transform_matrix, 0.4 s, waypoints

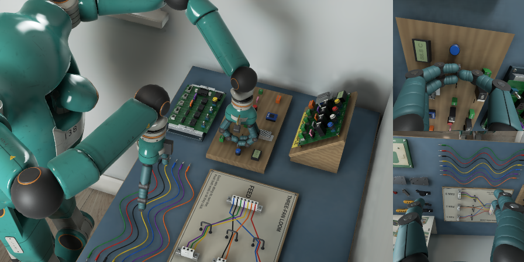R 401 -179 261, 0 0 -100, 0 100 0, 126, tips 0 -75 146, 12 74 147, -12 74 147. L 540 248 26, 3 0 -100, -100 2 -3, 0, tips 0 9 129, 12 -8 130, -12 -8 130. Base. Camera 691 -1154 1357, -14 72 -68, 97 24 5
right matrix: -1.000 -0.001 -0.001 0.401 -0.001 1.000 0.001 -0.179 0.001 0.001 -1.000 0.261; gripper: 0.126; thumb: 0.000 -0.075 0.146; index: 0.012 0.074 0.147; middle: -0.012 0.074 0.147
left matrix: -0.022 -0.999 0.029 0.540 -1.000 0.022 -0.004 0.248 0.003 -0.029 -1.000 0.026; gripper: 0.000; thumb: 0.000 0.009 0.129; index: 0.012 -0.008 0.130; middle: -0.012 -0.008 0.130
base: 0.000 0.000 0.000

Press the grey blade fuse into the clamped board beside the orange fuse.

left matrix: -0.022 -0.999 0.029 0.539 -1.000 0.022 -0.003 0.248 0.003 -0.029 -1.000 0.028; thumb: 0.000 0.004 0.127; index: 0.012 -0.005 0.129; middle: -0.012 -0.004 0.129
